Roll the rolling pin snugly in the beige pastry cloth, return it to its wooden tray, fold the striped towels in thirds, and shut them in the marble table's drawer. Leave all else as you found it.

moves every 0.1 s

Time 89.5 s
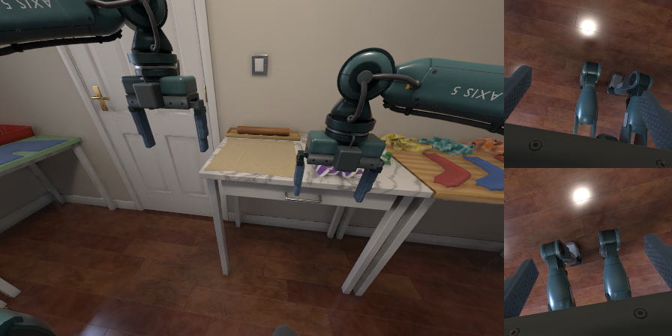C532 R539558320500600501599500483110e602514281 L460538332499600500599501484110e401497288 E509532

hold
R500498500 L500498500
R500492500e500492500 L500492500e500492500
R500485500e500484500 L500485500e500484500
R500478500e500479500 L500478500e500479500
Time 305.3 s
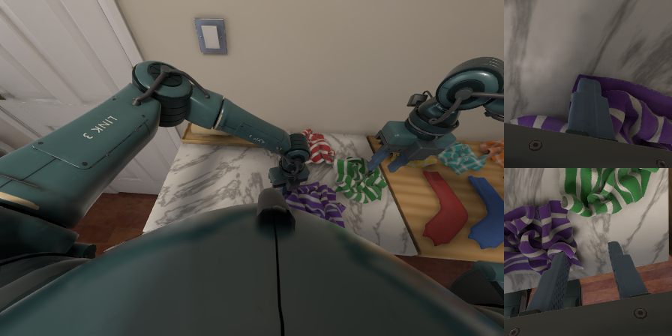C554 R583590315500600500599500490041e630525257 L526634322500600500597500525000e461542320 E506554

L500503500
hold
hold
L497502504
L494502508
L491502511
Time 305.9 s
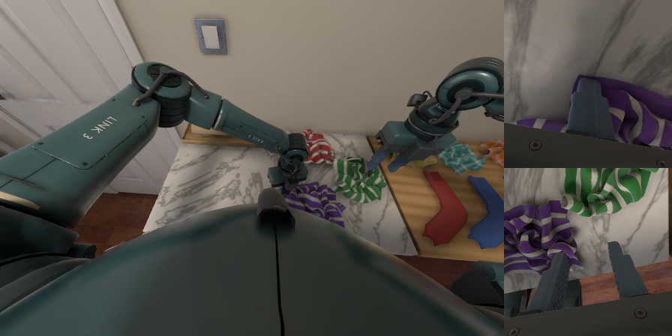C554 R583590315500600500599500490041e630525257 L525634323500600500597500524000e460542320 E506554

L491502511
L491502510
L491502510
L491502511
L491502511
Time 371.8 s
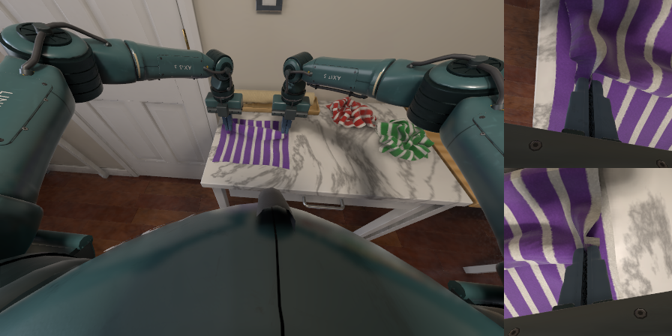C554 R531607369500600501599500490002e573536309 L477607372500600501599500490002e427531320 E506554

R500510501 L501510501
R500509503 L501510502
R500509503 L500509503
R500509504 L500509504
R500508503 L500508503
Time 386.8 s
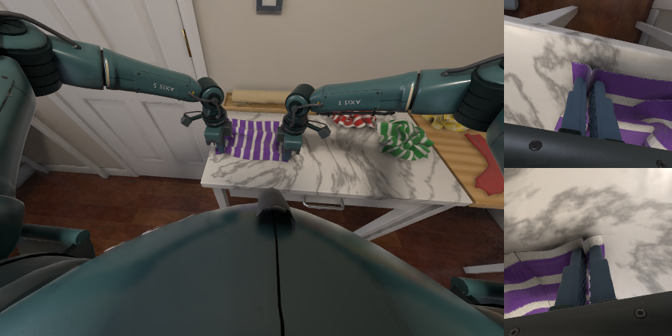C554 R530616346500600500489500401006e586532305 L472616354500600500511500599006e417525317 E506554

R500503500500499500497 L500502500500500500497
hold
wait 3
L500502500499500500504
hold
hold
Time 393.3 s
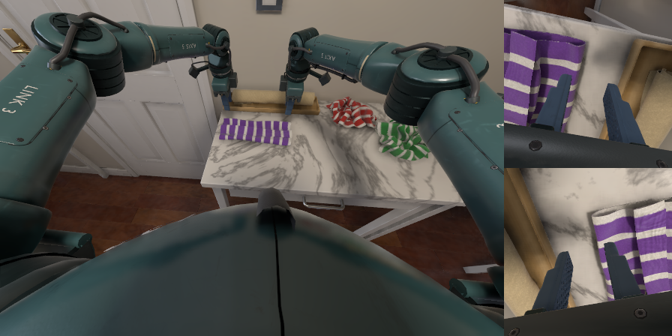C554 R535597387502599515489515402034e563534310 L476597393502599515510485598034e437528322 E506554

R496512473493500500494e514496499 L500512473492500501494
R496512472492500501494 L500512472492500501500
R495512472492500501494 L500513472492500501494
R494512474493499501494 L500513474493500501500
R497513484495500500494 L500513484495500500494
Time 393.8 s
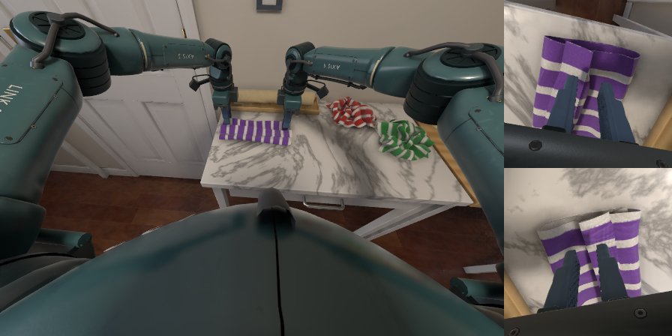C554 R532604373500600502490502401020e570533310 L476604379500600502510498599022e432528321 E506554

R499513494498500500494 L500513493
R500513499499500500496 L500513499499500500496
R500512499 L500513499
R500512499 L500512500
R500512500 L500511500
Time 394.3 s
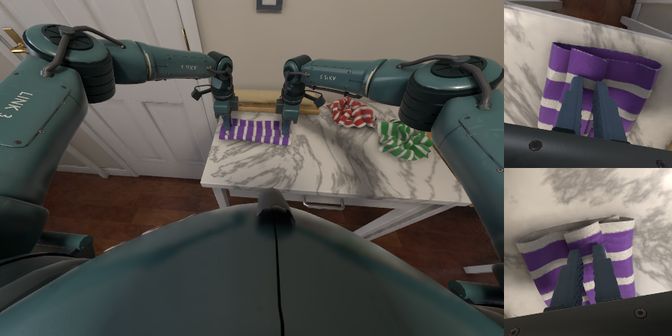C554 R532610371500600500490500401012e570536310 L476610377500600500510500599012e432531321 E506554

R500508504501500500500 L500508504501500500500
R500503509502500500500 L501503508
R501500511 L501501511501500499500
R501500511501500500500 L502500511502500499500
R501500511502500500500 L501501511502500500500
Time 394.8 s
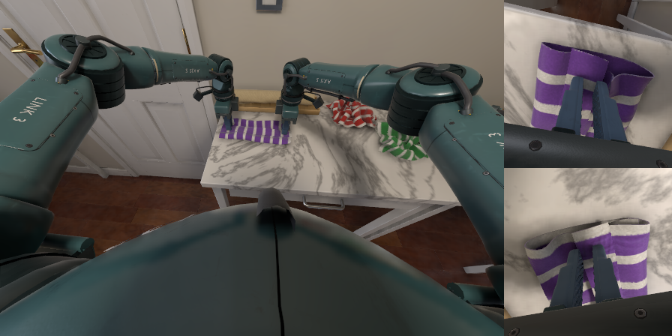C554 R532612375501600502490502401012e566539310 L476612381501600502510498599012e435534322 E506554

R500499512 L501500511
R501499512502500500500 L501500512501500500500
R500500512 L501500512502500500500
R501500512502500500500 L502500511502500500500
R501499511502500500500 L501499511502500500500
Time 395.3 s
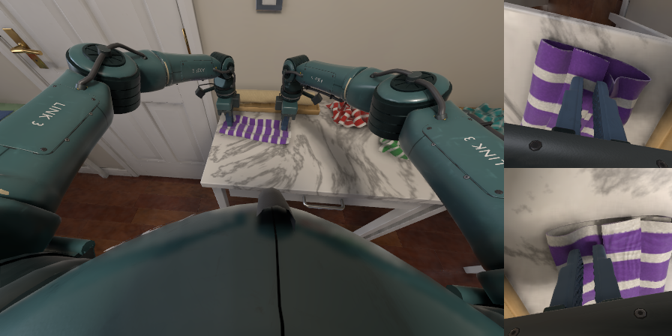C554 R532612381500600504490504401012e559542311 L477612387500600504510496599012e441537322 E506554

R501492508502500500500 L501492508502500500500
R501486504502500500500 L500485504502500500500
R501481502503500499500 L500481503503500499500
R501481502503500499500 L500481503
R500482503502500500500 L500482503502500500500
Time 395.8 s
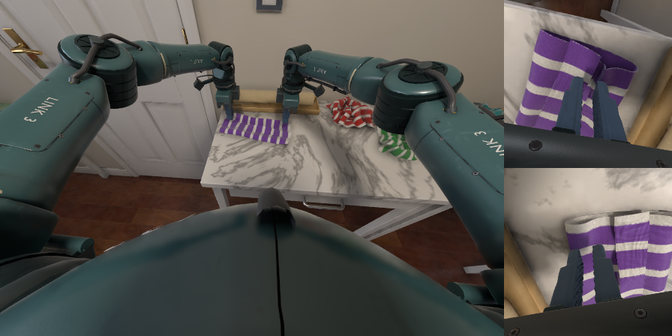C554 R533605384501600509490509401012e561537311 L477605390501600508510492599012e440533322 E506554

R500484503502500500500 L501483502502500500500
R500489502 L500489501502500500500
R500496500
hold
hold
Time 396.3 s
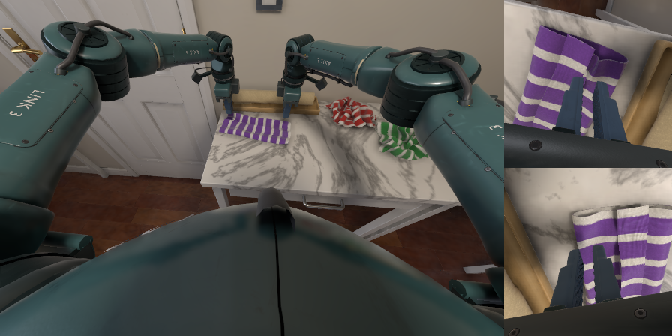C554 R533601385501599511490511401012e562535311 L477600390501599511510489599012e439530322 E506554

R499502490499502500503 L501503494499502500503
R497505480498504500496 L501506487498504500496e493494499
R497507476498505500495 L501506484498505500500e490494499
R496507476498505501500 L501506484498505501500e490496498
R496507476498505501500 L500507485498505501500e490499498
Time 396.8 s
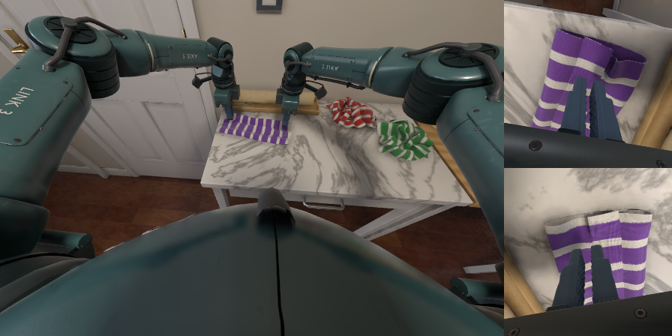C554 R531603376502600509483509402009e570532310 L478603385501600508517492598006e435529321 E506554

R496506476498505500497 L500507485498505500497e491496498
R496507476497505500500 L500506485498504500500e491497498
R496507477497504500497 L501506485498504500500
R498509486 L501508491
R500510495500501500500 L500510497
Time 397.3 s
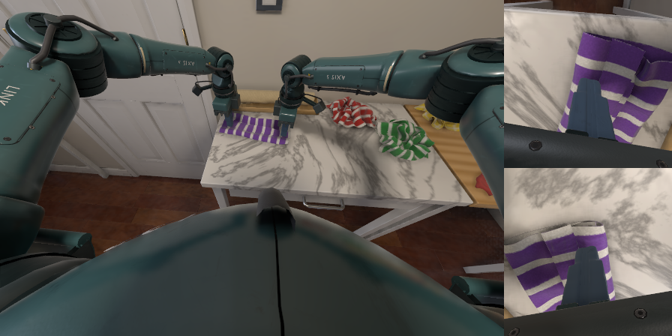C554 R529607365502600505476505403000e576531308 L478607378501600505524495597000e431528321 E506554

R500511500 L500511500
R500511500 L500511500
R500510500 L500511500
R500510500 L500510500
R500508500 L500508500
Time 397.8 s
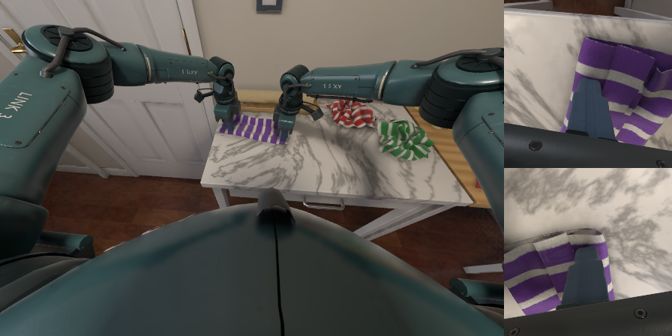C554 R529612365502600505476506403000e576534308 L478613377501600504524495597000e432531321 E506554

R500506500 L500506500
R500504501 L500505500
R500504501 L500504500
R500503500 L500503500
hold
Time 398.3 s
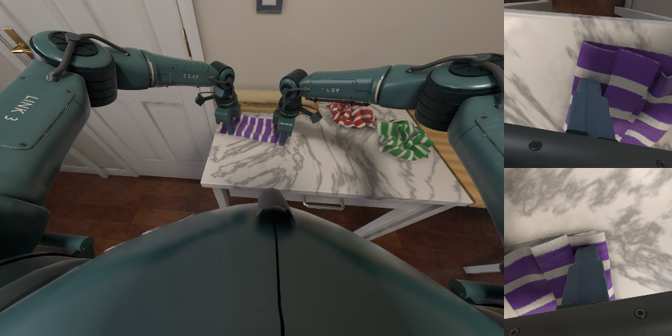C554 R529614365502600505476506403000e575535309 L478615378501600505524495597000e432533322 E506554

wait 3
L500502500
hold
L500503500
hold
hold
R500502500
R500502500499500500510 L500502501500500500508
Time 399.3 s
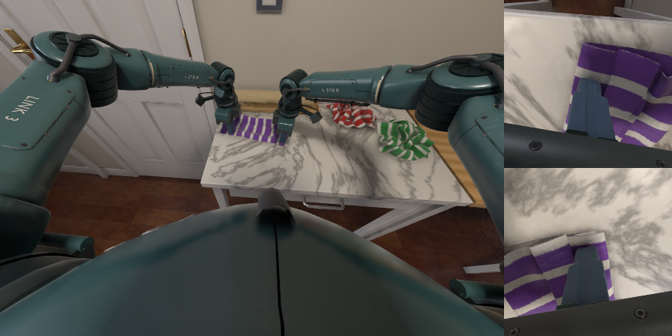C554 R529614365502600506476506403000e575535309 L478615378501600505524495597000e432533322 E506554

R500502502499500500508 L500502502
R501502503500500500509 L501503503500500500513
R501502503 L501502504
R501502503500500500508 L501502504500501500507
R501502504 L501502504
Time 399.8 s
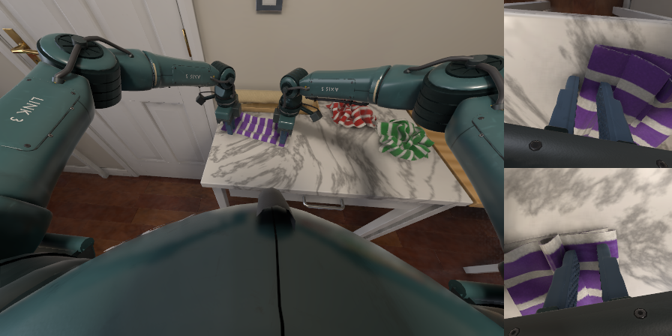C554 R530614366502600505476506403020e575535309 L478615379501600505524495597020e433534322 E506554

R500502504499500500506 L501502504499500500507
R501502504 L502502504
R501502503500500500507 L501502505500500500507
R501502504 L501502504
R501502504500500500507 L501502505500500500506
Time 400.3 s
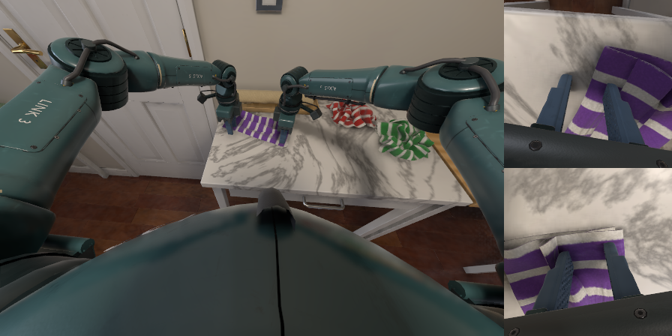C554 R530614368502600505476505403033e573536309 L479615381501600505524495597034e436535322 E506554

R501502504 L501502505
R501503503 L501502504
hold
L500502501
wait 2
R501502502500500500506 L499502498
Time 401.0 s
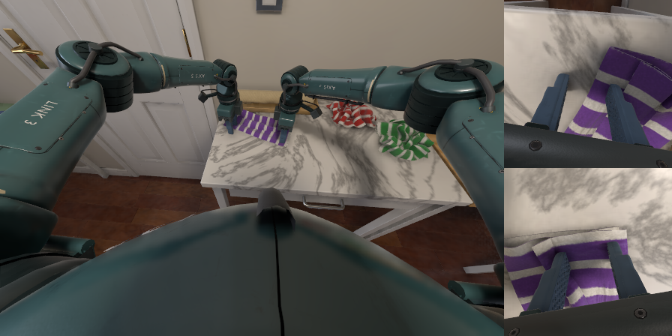C554 R531614370501600505475505403040e572537310 L479615382501600505524495597040e437536322 E506554

R501502504500500500513 L498502495
R501502504 L498502493
R500502503500499500507 L498502492
R500502503 L498502492
R500502503500500500507 L498502492
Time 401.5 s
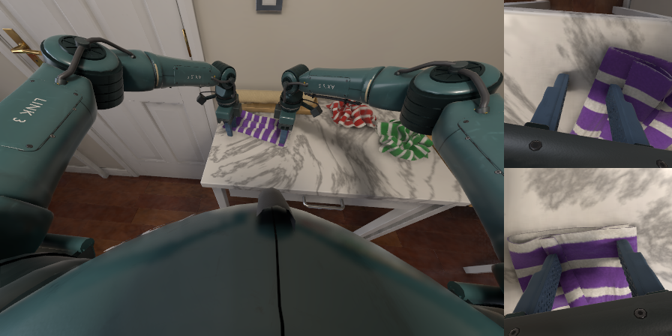C554 R531614371501600505476505403059e571538310 L478615379501600505524495597040e434534322 E506554

R501502504 L497502492
R501503504500500500506 L497502492
R501502504 L498502492
R501502503500500500506 L498502492
R501502504 L498502492
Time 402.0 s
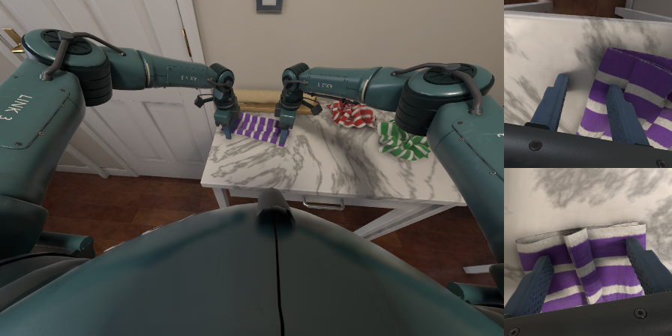C554 R532614373501600505476505403077e570538310 L477615375501600505524495597040e430532321 E506554

R500502504500500500507 L498502492
R500502504 L498502492
R500502503 L497502492
hold
L499502498
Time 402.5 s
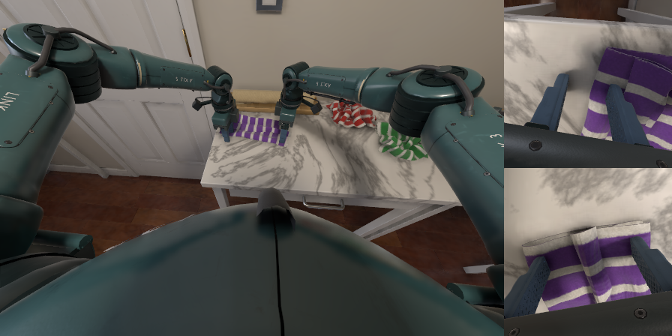C554 R532614375501600504476504403084e568539310 L476615372501600505524495597040e427530321 E506554

R500502501
hold
R500501501501500499500 L500501499
R500494501 L500499499
R500486501 L500496500
R500481500 L500494500
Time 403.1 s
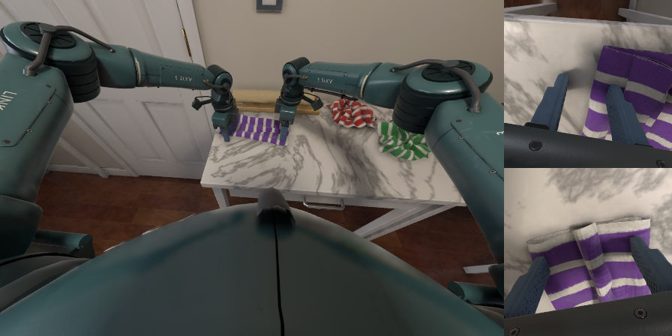C554 R532611375502600505476505403084e568537310 L476615371501600505524495597040e427530320 E506554

R500481499500500500494 L500493501500500500494
R500487497 L500495502501500500500
R499496494500500500494 L501498504
R498500493501500500494e507493498 L501499505502500499494
R498501493501500500494e505493499 L502499505502500499500
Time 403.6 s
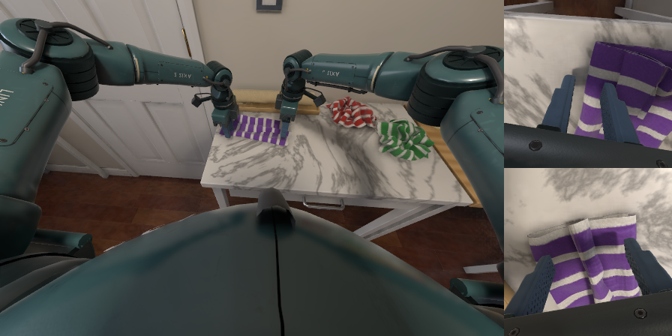C554 R531606373502600506476506403069e571533309 L477613373502600507524493597028e427529320 E506554

R498500493500500500494 L501499505502500500494
R498501493500500500494 L501500505502500500500
R499500493500500500494 L501500505502500499494
R499500492500500500494 L501500505502500499500
R499500493500500500494 L501499505502500499494
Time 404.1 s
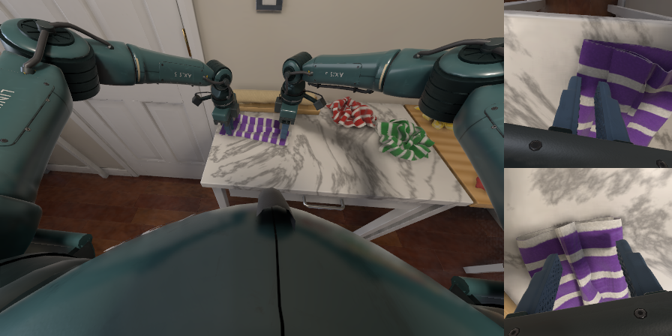C554 R530606369502600506476506403054e574531309 L477612376503599510524489596011e427529320 E506554

R498501493500500500494 L502499505502500500500
R498501493500500500494 L502499505502500500497
R498502493500500500494 L502500504502500500500
R499507496500500500494 L501502502501500499497
R500513499500500500494 L500505501
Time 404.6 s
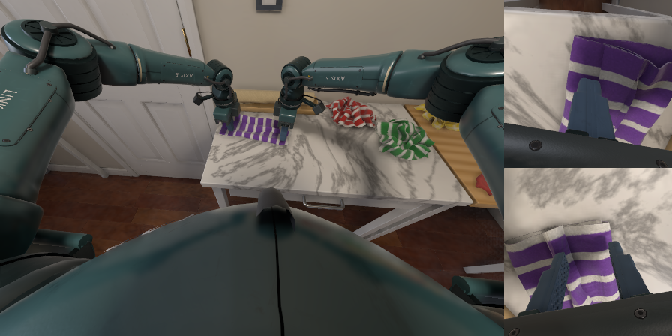C554 R530608366502600507476507403039e576530308 L478612377504599513524487596000e428529320 E506554

R500517500500500500494 L499506501500500500500
R500516500500500500494 L500505500e504499501
R500510500500500500494 L500504500
R500506500500500500494 L500503500
R500504500500500500494 L500504500
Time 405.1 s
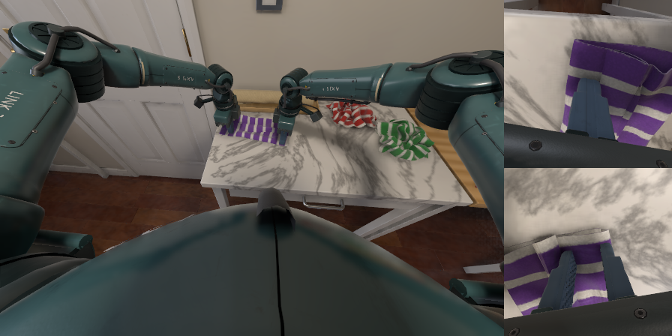C554 R530614366502600506476507403027e575534309 L478615378503599513524487596000e429530321 E506554

R499504500500500500494 L500503500
R500502500500500500494 L500503500
R500502500500500500494
R500502500500500500494
R500502500500500500495
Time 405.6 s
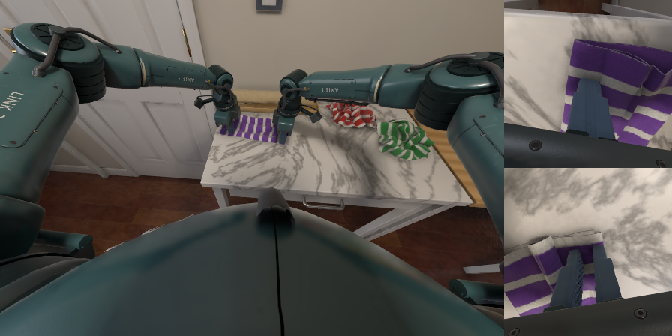C554 R529615366502600506476507403010e575535309 L478615378503599513524486596000e429530321 E506554

R500502501500500500496
R500502501500500500497
R500502501500500500497
hold
hold
R500502500
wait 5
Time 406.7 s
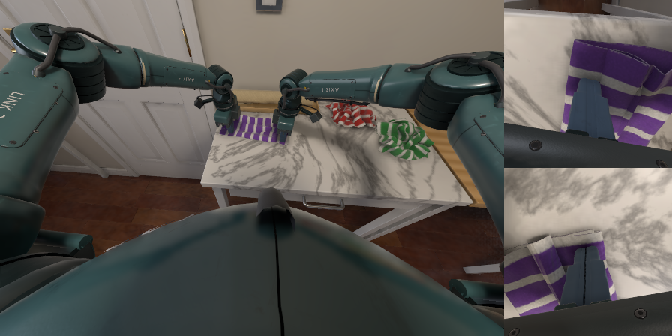C554 R529614366502600507476507403000e575534309 L478615378503599513524486596000e429530321 E506554

R501502503500500500512 L500503503498500501512
R502502505500500500516 L501503505496500501518
R501502505 L502503505495500501500
R501502503500500500509 L501504503496500501511
R500503502 L501504503497500500500
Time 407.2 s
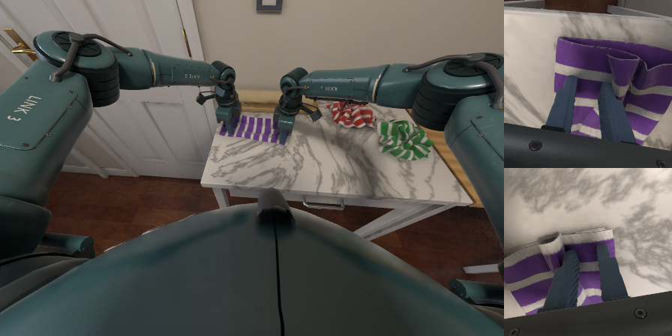C554 R530614368502600507476507403020e574535309 L479615380502600508524492597023e433533322 E506554

R501503503499500500505 L501504502498500500507
R501502503 L501504503498500500500
R501503503499500500505 L501504503498500501506
R501503503499500500500 L501504503
R501503503499500500505 L501504503499500500506
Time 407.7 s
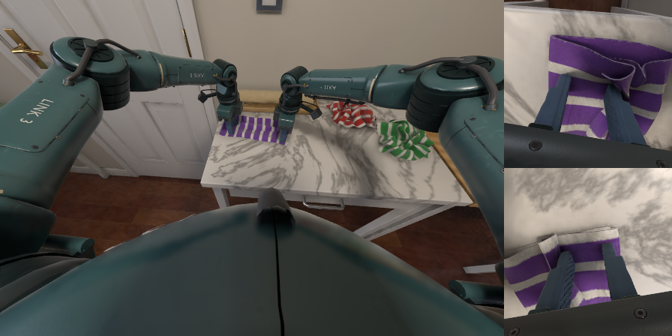C554 R530614369501600506475506403034e572536310 L479615382501600505524495597040e436535322 E506554

R501503503499500500500 L500504504
R501503503499500500505 L500504503499500500507
R501503504499500500500 L501504504
R501503503499500500505 L501504504499500500506
R501503503 L501504504
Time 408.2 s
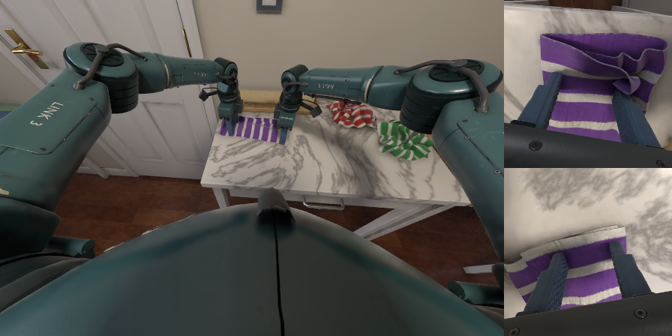C554 R531614371501600504475504403045e571537310 L480615384501600504524496597054e439536322 E506554

R501503503499500500505 L500504503500500500506
R501502504 L500504504500500500500
R501503503 L500504503
hold
R500502501 L500504502500500500500
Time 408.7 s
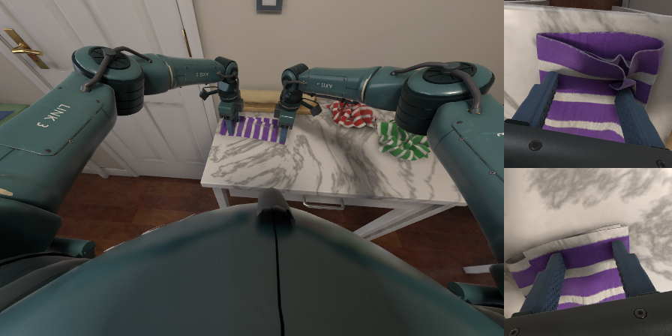C554 R531614372501600503475503403050e569538310 L480615385501600503524497597060e441538323 E506554

hold
hold
L500503502500500500506
L501503503501500500513
L501503504
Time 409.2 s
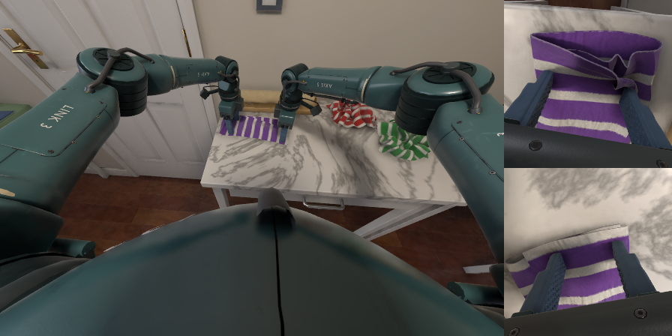C554 R531614372501600503475503403050e569538310 L480615386501600504524496597070e442538322 E506554

L501503503500500500508
L501504503
L501504503499500500507
L501503504
L501503504500500500506
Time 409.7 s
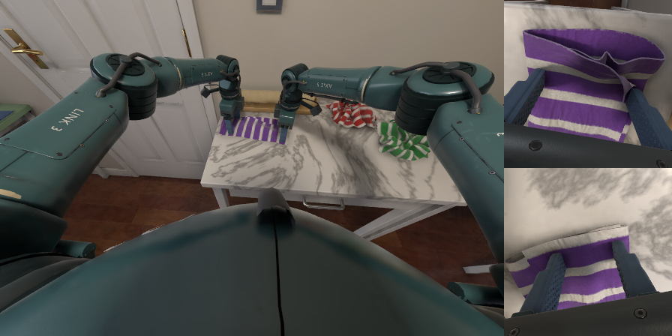C554 R531614372501600503475503403050e569538310 L480615388500600503524497597089e446540322 E506554

L501503504
L501504503500500500506
L501504504
L501504503
hold
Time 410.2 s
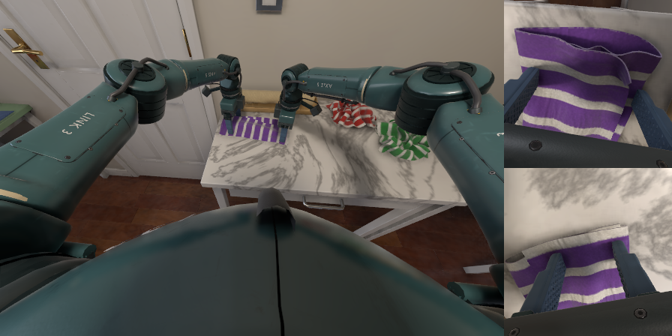C554 R531614372501600503475503403050e569538310 L481615389500600502524498597097e450542322 E506554

hold
hold
R500501501 L501502502
R500495501 L501496502
R501488500 L500489501
R501482499 L499482499
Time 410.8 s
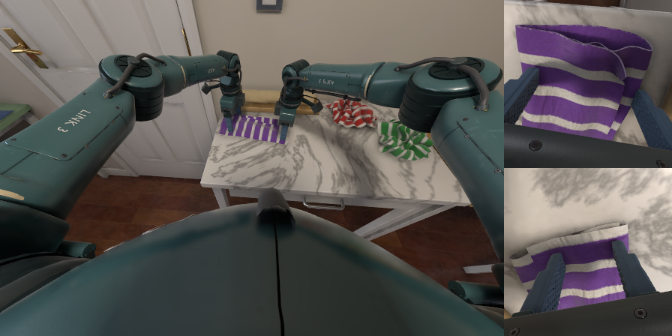C555 R531611372501600503475503403050e570536310 L481612389500600503524497597096e449540322 E506554

R501479497500498500500 L498478496500501500494
R502477494501492500500 L497475492501506500500
R503474492502486499500 L496473489502510500494
R504471490502483499500 L495471485503513500500
R504471489502482499500 L495470483503513500494
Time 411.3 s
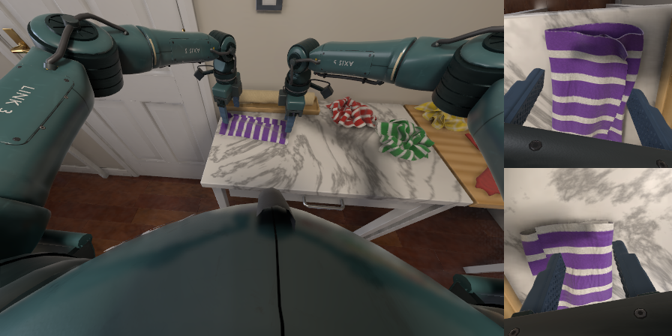C554 R533597368501600506496506400050e577528308 L479598384501600506539494592082e437528322 E506554

R505473489502482499500 L495472483503513501500
R505475488502482499500 L496475483502514501494
R505480488502482498500 L495481484502514502500
R505486488502482496497 L495485485503515502494e483483492
R506490488502483496500 L496489485503515503500
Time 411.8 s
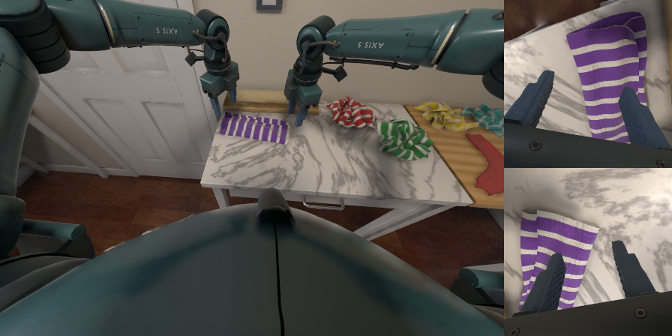C554 R535587362503599511529510405047e585520304 L476587375500599511561491579068e425517318 E506554

R507492489503483496497e511487492 L497492486503515503494
R507493489503483496500e511489492 L497494486503515503500
R506493488502483496500 L497493486504515503494
R506493488502483496500 L497492486504515503500
R507493489503483496497 L497493486503515503497
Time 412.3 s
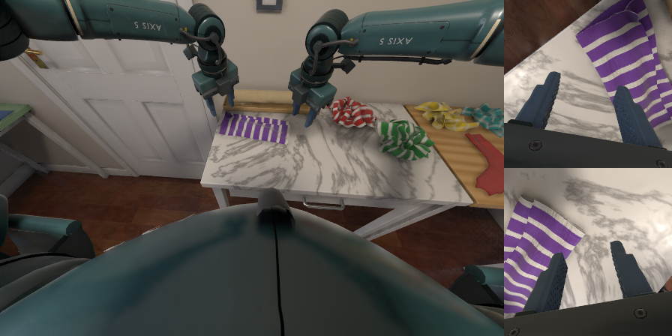C554 R538582356506598517558511419043e591515300 L475583368498598518581491558053e418512314 E506554

R507494489503482496500 L497493486503515503500
R506494488502482496500 L497493486504514503497
R506493488502483496500 L498493485504514503500
R506493488502483496497 L497493485503515503496
R506493489503483496500 L497493486503515503500
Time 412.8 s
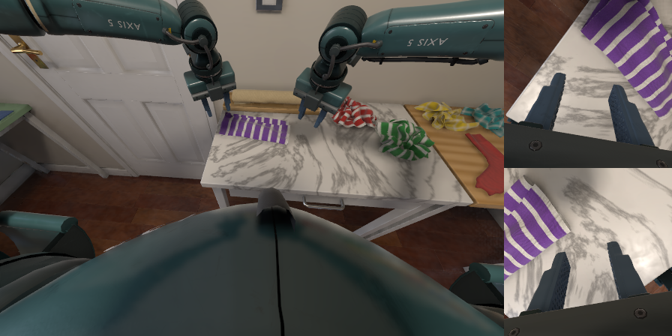C554 R542579350506597524581509443040e598513295 L473579360499597525594493533046e412509310 E506554

R506493489503483496500 L497493486503515503497e490492492
R506493489502483496500 L498493486504515503500
R506493488502483496497 L498493486504515503496
R505493488503483496500 L497493486503515503500
R505493489503483496500 L497492486503515503497
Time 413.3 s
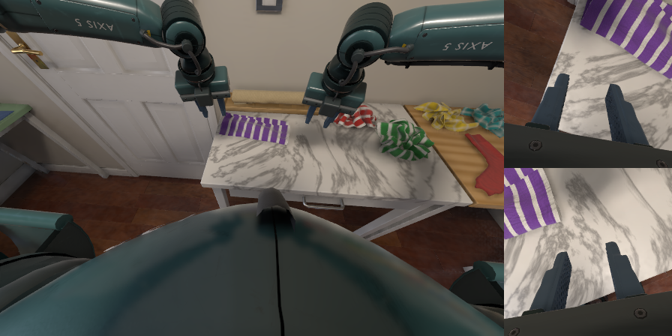C554 R545575344505595531596504471037e604511289 L472576352502595531600497506036e406506306 E506554

R505493489502483496500e510494488 L497492486503515503500
R505493489502484496500 L498493487503514503500
R503496493501490497500 L499496491502508502500
hold
hold
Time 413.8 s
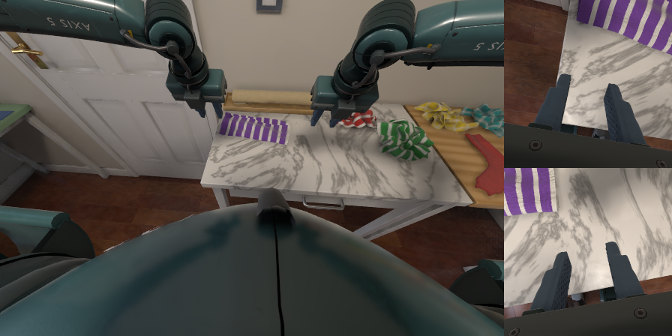C554 R546573340504594534599500489037e608509285 L471573348503594534599500490036e402505302 E506554

R500500500500500500500
hold
hold
B500497500
B501493500
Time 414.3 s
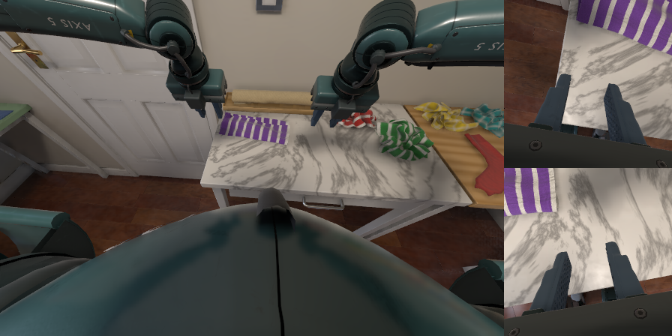C554 R546573340504594534599500490037e608509285 L472573348503594534600500490036e402505302 E506554

B501488500
B502484500
B502480500
B502476500
B503472499
